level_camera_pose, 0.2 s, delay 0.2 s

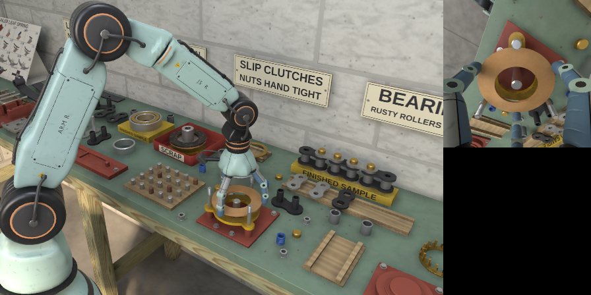R 43 628 845, 1 100 0, 58 0 81, 126, tips 0 -72 147, 62 35 147, -62 35 147. Base. Camera 707, 0 49 87, 100 0 0
R511657461501600500558500581126t500500500i500500500m500500500 B500500500

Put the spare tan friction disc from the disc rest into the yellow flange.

R511663461501600500558500581112t500509501i488494502m513494502
